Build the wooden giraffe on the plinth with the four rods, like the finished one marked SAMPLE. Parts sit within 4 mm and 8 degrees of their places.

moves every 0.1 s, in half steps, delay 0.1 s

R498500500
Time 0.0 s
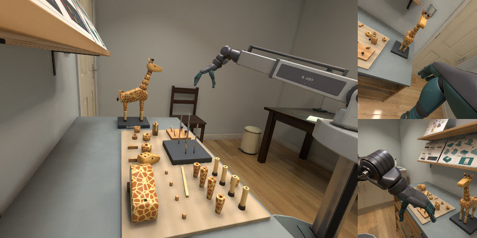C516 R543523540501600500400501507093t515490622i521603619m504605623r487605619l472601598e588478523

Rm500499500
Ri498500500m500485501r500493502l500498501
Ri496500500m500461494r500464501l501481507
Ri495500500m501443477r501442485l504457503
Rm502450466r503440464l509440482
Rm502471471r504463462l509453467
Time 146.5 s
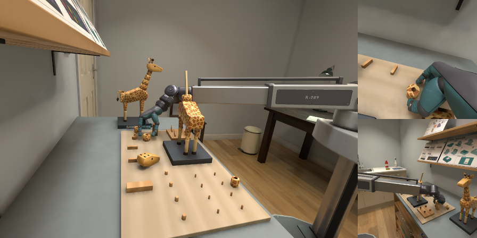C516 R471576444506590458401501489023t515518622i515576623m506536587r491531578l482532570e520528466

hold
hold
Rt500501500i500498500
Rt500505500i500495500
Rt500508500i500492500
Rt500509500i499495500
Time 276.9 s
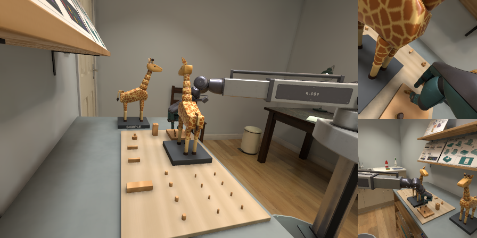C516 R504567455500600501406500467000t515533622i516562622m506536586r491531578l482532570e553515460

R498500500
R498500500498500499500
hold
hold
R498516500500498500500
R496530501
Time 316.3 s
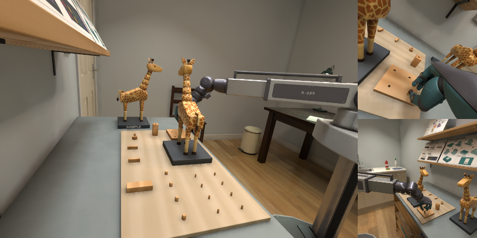C516 R512567474502600490401500488014t515533622i524562623m506562623r491531578l482532570e562515476

R500500500500502500500
hold
hold
R500510498
R500522498
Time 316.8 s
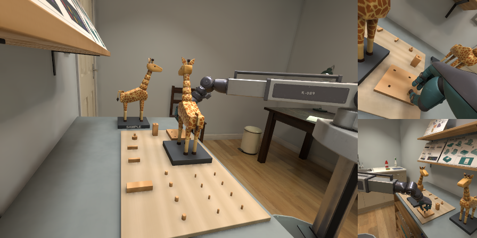C516 R513567474501600491401500489014t515533622i524562623m506562623r491531578l482532570e562515475

R500526498
R500522498
R498512499
R498504500
hold
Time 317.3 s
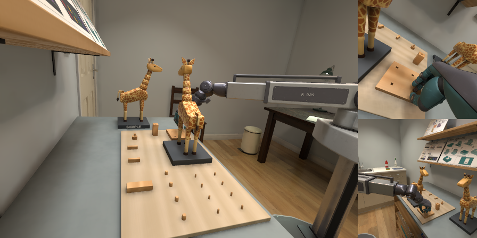C516 R513572473501600490401500489014t515533622i524562623m506562623r491531578l482532570e562520475

Rt500502500i500496499m500496499
Rt500504501i500495499m500495500
Rm500495500
Rt500504500i500499500m500496500
Rt500501500i500497500m500495500
Ri500496499m501500500
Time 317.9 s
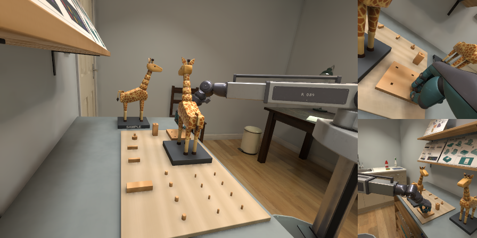C516 R513572473501600491401500489007t515536623i524558622m506557623r491531578l482532570e562520475

Ri500498499
Rt500508497m500497498r500500499
Rt501511496i499499500m499494498r500499496l501499497
Rt501509497m499495498
Rr500499496l502499496
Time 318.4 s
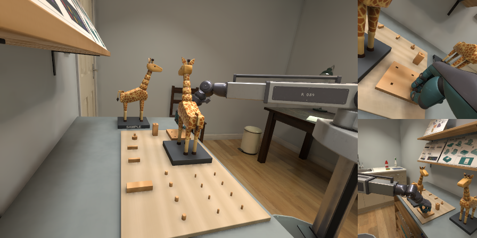C516 R513572473501600491401500489005t515537622i524557622m506556623r491531577l482532569e562520475

Rt501507498i500497499r500499496l501499496
Rr500499496
Rr500499496l501500497
Rt500507498r500499496l501500498
R500498500
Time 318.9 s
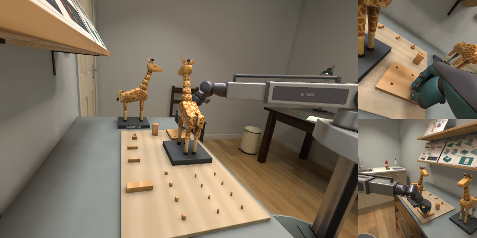C516 R513572473501600491401500489004t516537622i524557622m506555623r492529572l483531563e562520475

R500496500
R498492500r500500497l500501499
R498484500
R500472500500500498500
R502458501500504498500
